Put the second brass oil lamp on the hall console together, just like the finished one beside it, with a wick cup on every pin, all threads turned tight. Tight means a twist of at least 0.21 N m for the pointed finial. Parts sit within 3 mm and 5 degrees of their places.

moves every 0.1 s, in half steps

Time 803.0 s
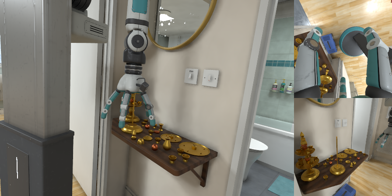C509 R491542401500600500412500548158t500410647i585472647m553573647r447573647l415472647e482378406

R499498503
B496503500
B486509500
B474517500
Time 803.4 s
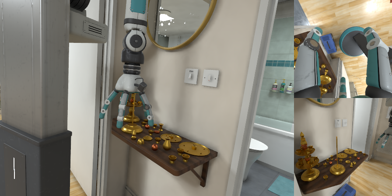C509 R488542400500600500412500548158t500410647i585472647m553573647r447573647l415472647e480378405

B468522500
B469521500
B478515500
B490507500
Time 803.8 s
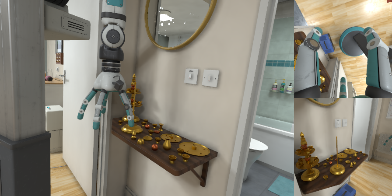C509 R473541392501600500412500548158t500410647i585472647m553573647r447573647l415472647e467378398

hold
R509502505
hold
hold
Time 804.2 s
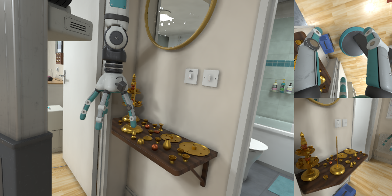C509 R475542393500600500412500548158t500410647i585472647m553573647r447573647l415472647e466378398

hold
hold
hold
hold
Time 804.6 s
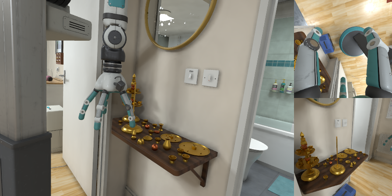C509 R475542393500600500412500548158t500410647i585472647m553573647r447573647l415472647e466378398

R505494507496500502500t500502500i498501500m499498500r501498500l502501500
R513488510495500504500t500505500i495502500m497496500r503496500l505502500
R519482513493500505500t500509500i492503500m495493500r505493500l508503500
R520480520494500507500t500510500i491503500m494492500r506492500l509503500
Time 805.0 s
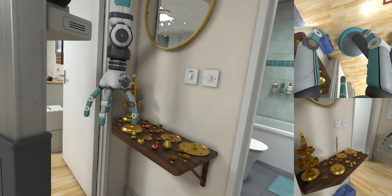C509 R478539394497600497412499548150t500417647i579475647m549567647r451567647l421475647e467376402

R525476526494500507500t500510500i490503500m494491500r506491500l510503500
R527474532496500506500t500507500i490503500m494491500r506491500l510503500
R529472540496502506500t500506500i490503500m494491500r506491500l510503500
R532472547t500505500i490503500m493491500r507491500l510503500
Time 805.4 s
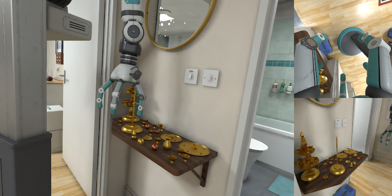C509 R484533402492599493413497549126t500427647i567478647m541556647r459556647l433478647e468372412

R533470555499500503500t500506500i490503500m493491500r507491500l510503500
R534468562502500504500t500507500i490503500m493491500r507491500l510503500
R533466571t500508500i489503500m493491500r507491500l511503500
R535464579504500500500t500508500i491503500m497497500r503497500l509503500
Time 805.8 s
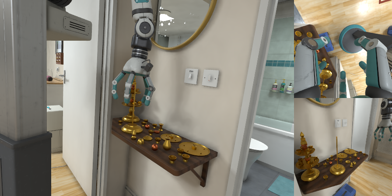C509 R491527416490599494413495549103t500436647i555482647m533546647r467546647l445482647e468368423

R535464585506500499500t500508500i496502500m497496500r503496500l504502500
R533464590508500499500t500509500i497501500l503501500
R530466594511498495500t500498500
R529464594513498494500t500507499i485505497m491487497r509487497l515505497
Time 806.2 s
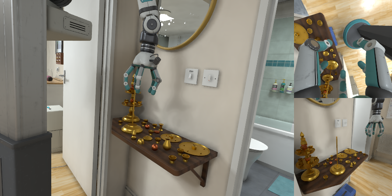C509 R497520433492600498412494548094t500443647i552483647m532544647r468544647l448483647e464363435

R525464596513498494500t500501500i499500500m500499500r500499500l501500500
R523464597513498494500t500505500m501501500r499501500
R521466593513500494500t500502500
R517466589513498494500i503499500l497499500
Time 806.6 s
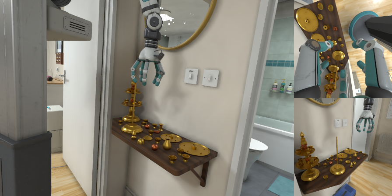C509 R503512457496600507412493546089t500446647i550484647m531542647r469542647l450484647e459360444

R512468582513498494500
R511470574513498494500
R509474564513498494500
R506478554510498493500
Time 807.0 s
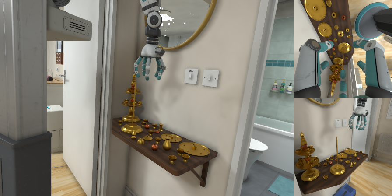C509 R505506471500599515411493544089t500447647i550483647m531542647r469542647l450483647e455357449

R502486530
R500494509
hold
hold
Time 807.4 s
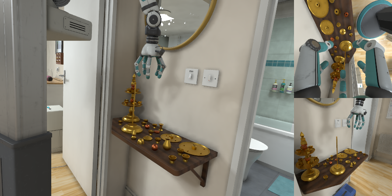C509 R506505475501599517410494544089t500447647i550483647m531542647r469542647l450483647e454356450

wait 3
R497498497
hold
hold
R497498499
hold
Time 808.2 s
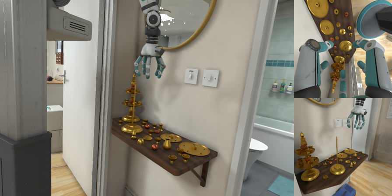C509 R505505475501599517410493544089t500447647i550483647m531542647r469542647l450483647e453356450

hold
R499502498
R499512498e500514500
R499522498e499526498
R497530499e497534499
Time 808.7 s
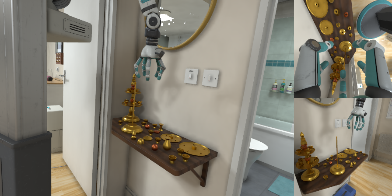C509 R505508475501599517410493544089t500447647i550483647m531542647r469542647l450483647e454359450

R497538499e500538500
R497546499e505546502
R499552498e510548502
R499546498e504544500
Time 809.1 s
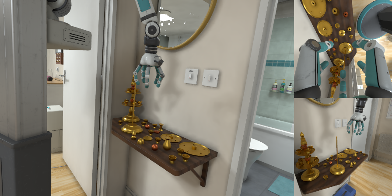C509 R505516475501599517410493544089t500447647i550483647m531542647r469542647l450483647e455368450

R497540499e500542500
R497538499e497540499
R497540499e500542500
R499538498e499540498
